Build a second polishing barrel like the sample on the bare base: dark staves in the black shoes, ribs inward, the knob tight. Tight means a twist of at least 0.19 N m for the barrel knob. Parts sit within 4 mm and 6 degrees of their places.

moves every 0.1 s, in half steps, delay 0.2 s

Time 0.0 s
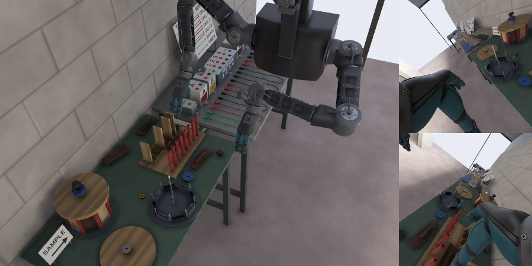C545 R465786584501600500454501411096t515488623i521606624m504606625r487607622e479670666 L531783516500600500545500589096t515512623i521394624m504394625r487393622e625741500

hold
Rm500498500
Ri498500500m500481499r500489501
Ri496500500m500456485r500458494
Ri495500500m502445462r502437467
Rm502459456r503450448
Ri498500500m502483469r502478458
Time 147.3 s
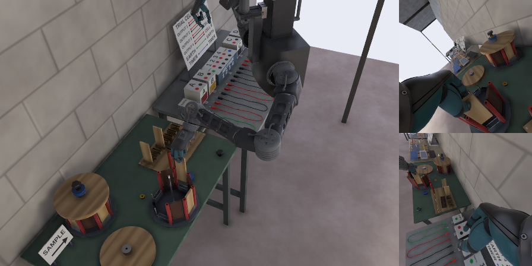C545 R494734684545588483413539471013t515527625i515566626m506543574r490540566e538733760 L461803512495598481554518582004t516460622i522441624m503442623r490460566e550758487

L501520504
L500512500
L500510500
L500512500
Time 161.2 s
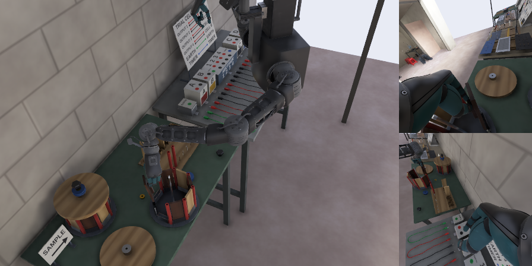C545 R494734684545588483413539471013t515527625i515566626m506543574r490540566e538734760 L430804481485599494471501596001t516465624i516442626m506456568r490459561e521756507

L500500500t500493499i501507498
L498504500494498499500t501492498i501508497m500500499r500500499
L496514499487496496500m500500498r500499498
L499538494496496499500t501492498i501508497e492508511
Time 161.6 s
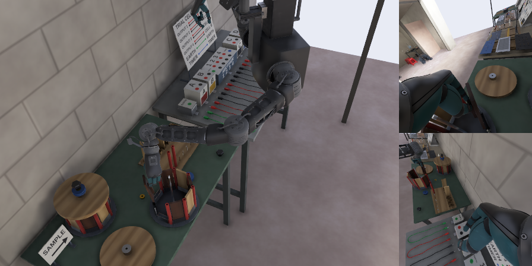C545 R494734684545588483413539471013t515527625i515566626m506543574r490540566e538734760 L430804481485599494471501596001t515465624i516442626m506456568r490459561e521756507

L502558488510498503500m500500498r500499498
L507556481515500504500
L504540487513500504500
L499520496
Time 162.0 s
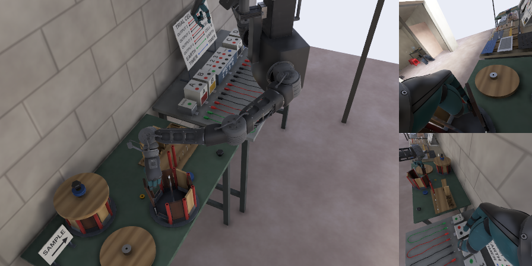C545 R494734684545588483413539471013t515527625i515566626m506543574r490540566e538734760 L430810480486599491469504595001t515465625i516443626m506456566r490458559e520758509

L500508500
hold
L500500500
hold
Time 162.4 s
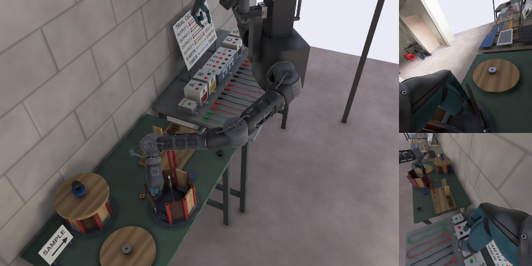C545 R494734684545588483413539471013t515527625i515566626m506543574r490540566e538734760 L431817478484599498469497595001t515465625i516443626m507456565r490457558e521760508

hold
L500498498504500501500
L497498496508498503500
L499498496510496503500
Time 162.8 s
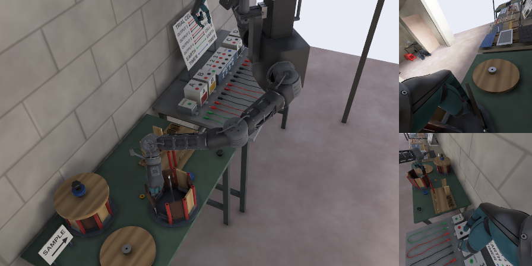C545 R494734684545588483413539471013t515527625i515566626m506543574r490540566e538734760 L431817478484599498469497595001t515465625i516443626m507456565r490457558e521760508

L498498498508496503500
hold
L500502500
hold
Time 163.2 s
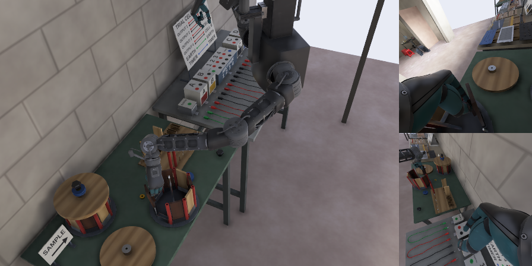C545 R494734684545588483413539471013t515527625i515566626m506543574r490540566e538734760 L430817478482598503467491594001t515465625i516443626m507456565r490457558e521760508

hold
hold
hold
L502504498
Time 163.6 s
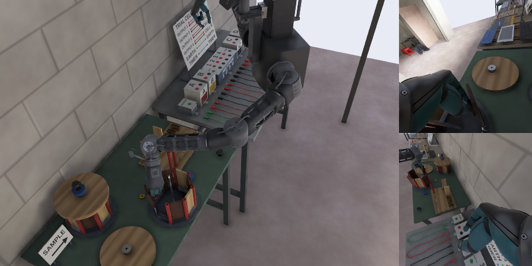C545 R494734684545588483413539471013t515527625i515566626m506543574r490540566e538734760 L430817478482598504467490594001t515465625i516443626m507456565r490457558e521760508

L502510500
L500514500
L500512500
L500510498
L501506494
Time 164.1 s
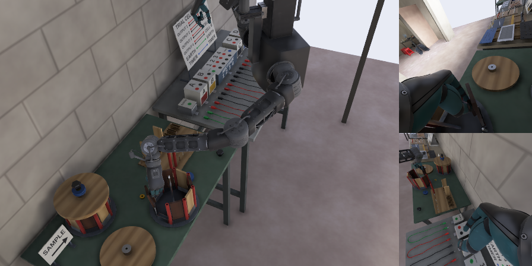C545 R494734684545588483413539471013t515527625i515566626m506543574r490540566e538734760 L431819478482598504467490594001t515465625i516443626m507456565r490457558e522761508

L501502492
L502500498496500499500
L501500508490500497500
L500506516487500496500
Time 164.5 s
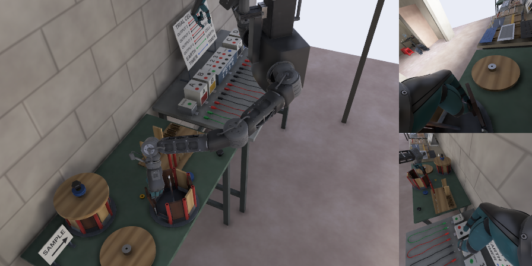C545 R494734684545588483413539471013t515527625i515566626m506543574r490540566e538734760 L431820477482598504467490594001t515465625i516443626m507456565r490457558e522762508

L500510516487500496500
L501508510492500497500
hold
hold
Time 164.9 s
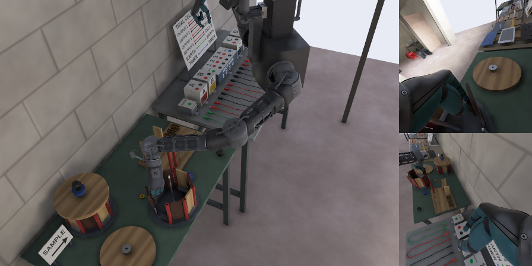C545 R494734684545588483413539471013t515527625i515566626m506543574r490540566e538734760 L431821479484599497467498594001t515465625i516443626m507456565r490457558e521763510

hold
L503510506498500498500
L506520511
L508526513
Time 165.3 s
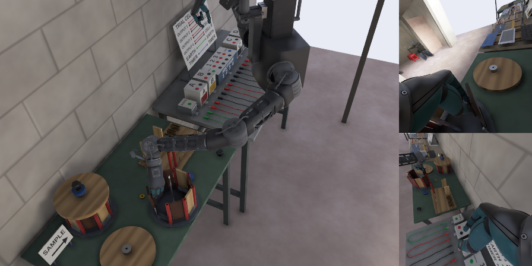C545 R494734684545588483413539471013t515527625i515566626m506543574r490540566e538734760 L431822479485599495467500594001t515465625i516443626m507456565r490457558e521763510

L507524507
L505516503
hold
hold
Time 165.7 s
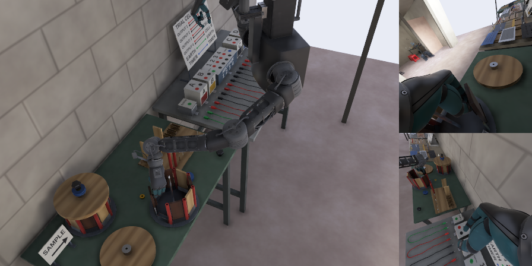C545 R494734684545588483413539471013t515527625i515566626m506543574r490540566e538734760 L432825481485599494467501594001t515465625i516443626m507456565r490457558e521765510

L500500500
Lt500494498i501505498
Lt500498499i500502499
Lt500501500i500499500
Lt500503500i499497500
Lt500505500i499495500
Lt500508500i499492500m500501503r500501504
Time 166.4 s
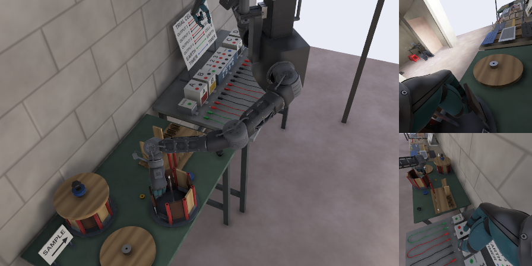C545 R494734684545588483413539471013t515527625i515566626m506543574r490540566e538734760 L433827482485599494467501594003t515466625i516441626m507456565r490457558e521765510

Lt500505500m500501505r500501505
Li500497500m500500504r500501505
Lm500499504r500501504
Lm500499503r500501503
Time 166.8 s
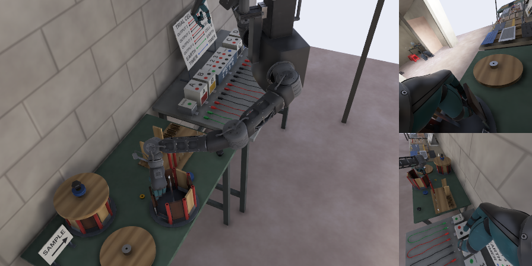C545 R494734684545588483413539471013t515527625i515566626m506543574r490540566e538734760 L433827482485599494467501594013t515473625i515434625m507456568r490458561e521765510

hold
L502500500m500500502
L504498501r500500501
L506492501
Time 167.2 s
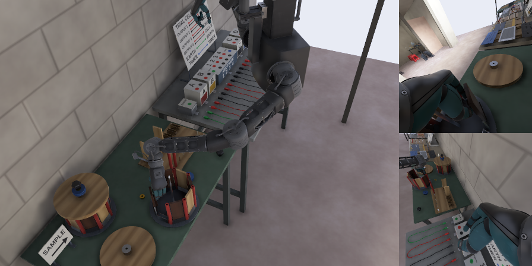C545 R494734684545588483413539471013t515527625i515566626m506543574r490540566e538734760 L433827482485599494467501594014t515473625i515434625m507456572r490459565e521765510

L506488501m499501501
L504490499
hold
hold
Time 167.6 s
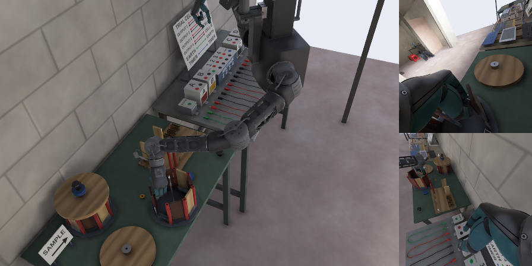C545 R494734684545588483413539471013t515527625i515566626m506543574r490540566e538734760 L434825482485599494467501594013t515473625i515434625m506456574r490459566e523765509

hold
L500478500e501486494
L500454500e504474487
L500430500
L500424500
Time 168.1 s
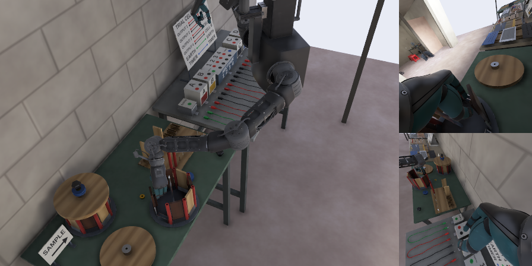C545 R494734684545588483413539471013t515527625i515566626m506543574r490540566e538734760 L434824482485599494467501594013t515473625i515434625m506457574r490459566e523764508

L498426500
L500440500
L502466500
hold
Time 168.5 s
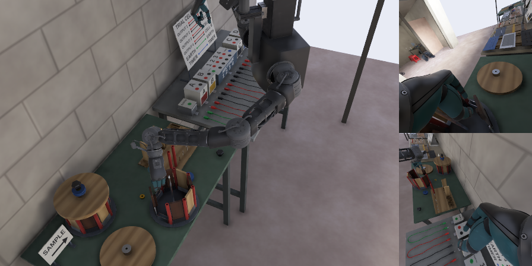C545 R494734684545588483413539471013t515527625i515566626m506543574r490540566e538734760 L434809482485599494467501594013t515473625i515434625m506457574r490459566e523758505

hold
hold
Lt500501500i500498500m500500501
Lt500509501i500488502m500499509
Lt500523502i501478502m499486535
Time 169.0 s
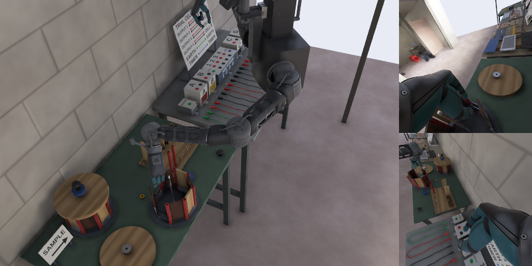C545 R494734684545588483413539471013t515527625i515566626m506543574r490540566e538734760 L434805482485599494467501594013t515473625i515434625m506457574r490459566e523757505

Lt501530500i505470500m498463547
Lt501529497i507474497m499442538
Li506483496m501457517
Li504493498m502474502
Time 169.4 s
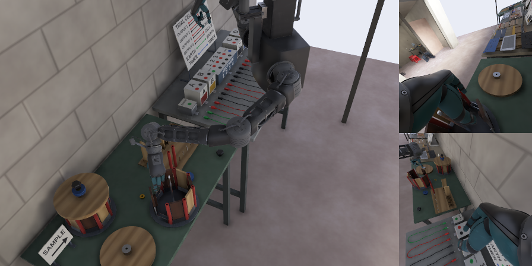C545 R494734684545588483413539471013t515527625i515566626m506543574r490540566e538734760 L434805482485599494467501594051t515494627i517411628m505444609r490459566e523757505

Lm502489499
Lm501493499
hold
hold
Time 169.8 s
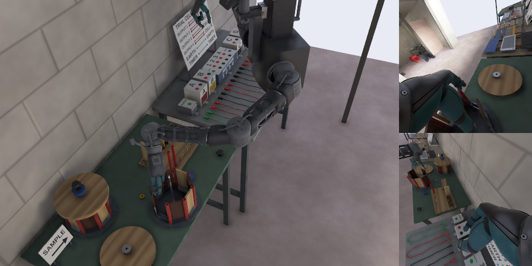C545 R494734684545588483413539471013t515527625i515566626m506543574r490540566e538734760 L434805482485599494467501594096t516511623i523396625m506397626r490459566e523757505

hold
L501482510500506500500t499487501i500508501m500509500
L504468526500516500500t499484501i500512501m500512500
L509472547500532498500t500486500i500513500m500512500
L514494567501546494500t500488500i500511500m500512500e534496469
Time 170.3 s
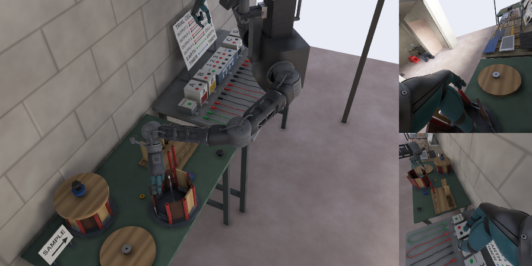C545 R494734684545588483413539471013t515527625i515566626m506543574r490540566e538734760 L434803483485599494469501595090t515505624i524400626m506399625r490459566e524756504

L517508576501558492500t500486500i500511500m500512500e540496466
L515510575501564494500t500486500i500512500m500512500
L514510569499566494500t500488500i500511500m500512500
L512510567499566492500t500491500i500512500m500512500
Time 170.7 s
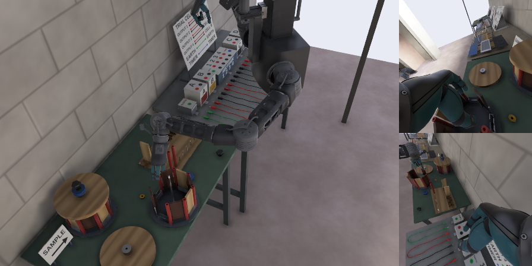C545 R494734684545588483413539471013t515527625i515566626m506543574r490540566e538734760 L437801497488599499503501600057t515487624i524416626m506415625r490459566e530755498

L512508567499568492500t500492500i500511500m500512500
L511508565499568494500t500499500i500502500m500501500r500500499
L513510565497566494500t501494499i500504499m500503499r500500497
L514510569497566494500t500501500i500502500m500501500r500501500e520494487
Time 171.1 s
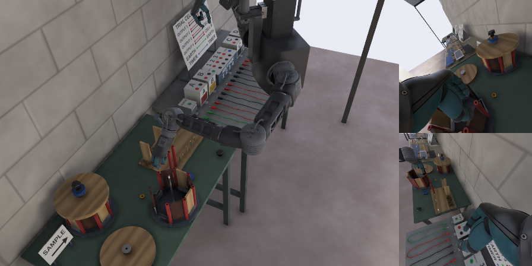C545 R494734684545588483413539471013t515527625i515566626m506543574r490540566e538734760 L439803511493600502549501587031t515476624i524430626m506429625r490459566e537756493

L513510575495566495500t500496499i500505499m500505499r500501500
L513512577495564497500t500500501i500501500m500503500r500500502
L515524577497556496500t500498500i500501500m500501500r500499500
L514532569498544498500t500502501i500498501m500499501r500500501
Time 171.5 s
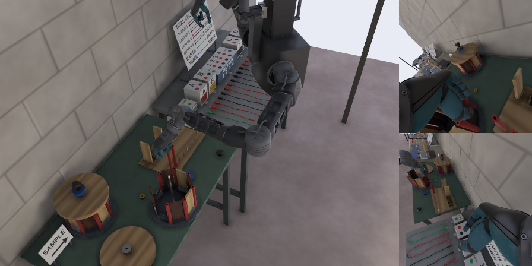C545 R494734684545588483413539471013t515527625i515566626m506543574r490540566e538733760 L442805523498600501580501561028t515474624i524432625m506431625r490460565e541755491

L509536545498528498500t500501500i500500501m500500501
L503534520
L500522502i500501500m500501500
hold
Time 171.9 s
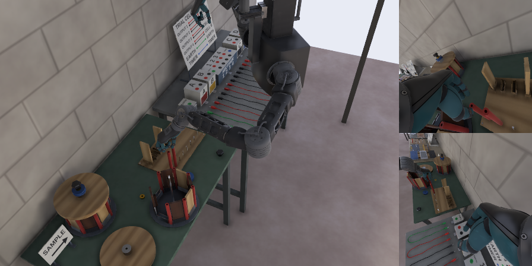C545 R494734684545588483413539471013t515527625i515566626m506543574r490540566e538733760 L444811537500600499595500532027t515474625i524432626m506432625r490460566e542758491

hold
hold
L500518500
L500534500e502506500
L500538500
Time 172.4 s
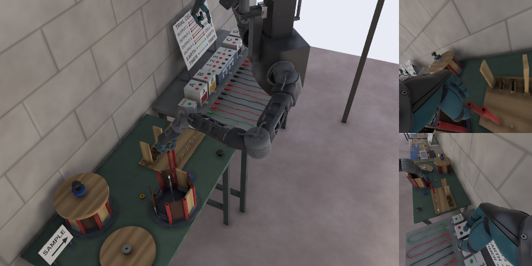C545 R494734684545588483413539471013t515527625i515566626m506543574r490540566e538733760 L444814537500600499595500531026t515474624i524433626m506432625r490460566e541759491

L500524500
L500514500
hold
hold
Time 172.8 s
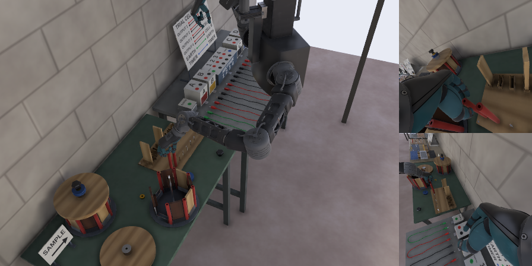C545 R494734684545588483413539471013t515527625i515566626m506543574r490540566e538733760 L444820537500600499595500531026t515474624i524433626m506432625r490460566e541761492

hold
Lt499496500i498502500m499502500
Lt501490498i499505499m499505498
Lt501490498i499505499
Lt501490498i500505499m499505498
Lt501492498i499505499m499505498
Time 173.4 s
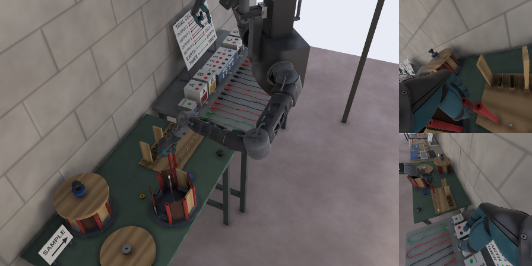C545 R494734684545588483413539471013t515527625i515566626m506543574r490540566e538733760 L444820537500600499595500531020t515470624i522435626m506435625r490460566e541761492

Lt501492498i499505499
Lt501490497m499505498
Li500505499
hold
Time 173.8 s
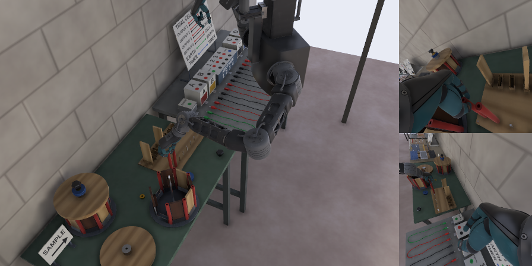C545 R494734684545588483413539471013t515527625i515566626m506543574r490540566e538733760 L444820537500600499595500531008t516462622i522440625m504439623r490460566e541761492

Lt500493497
Lt499493497i499503499
hold
L500496500
L500472500
